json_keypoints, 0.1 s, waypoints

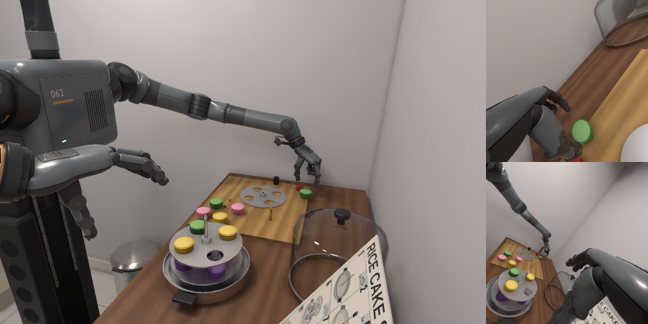R 436 -289 332, 25 44 -86, 44 75 50, 96, tips 17 -13 122, 29 106 123, 6 107 125, -18 107 121. L 712 433 87, 1 0 -100, -93 36 -1, 39, tips 17 -8 124, 27 -84 125, 6 -44 75, -13 -40 67. Base. Camera 705 -627 544, -22 91 -35, 97 24 1
{"right": {"points": [405.7, -341.8, 435.4, 410.6, -332.7, 302.5, 461.2, -246.2, 361.0], "thumb": [16.8, -12.7, 121.9], "index": [29.1, 106.0, 123.5], "middle": [5.6, 107.0, 124.6], "ring": [-18.0, 106.8, 121.1]}, "left": {"points": [711.2, 433.2, 206.6, 684.5, 443.3, 86.3, 739.6, 422.1, 86.8], "thumb": [17.0, -8.5, 123.5], "index": [26.9, -83.9, 124.9], "middle": [5.6, -44.0, 74.5], "ring": [-13.1, -40.2, 66.8]}, "base": [0.0, 0.0, 0.000]}

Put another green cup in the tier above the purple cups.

{"right": {"points": [405.7, -340.7, 435.3, 410.4, -332.0, 302.4, 461.7, -245.7, 360.4]}, "left": {"points": [715.0, 439.6, 206.6, 689.2, 450.3, 86.2, 743.8, 429.5, 86.9], "thumb": [17.0, -8.6, 123.5], "index": [26.7, -84.2, 124.9], "middle": [5.6, -44.0, 74.6], "ring": [-13.2, -39.9, 66.6]}, "base": [0.1, 0.0, 0.000]}
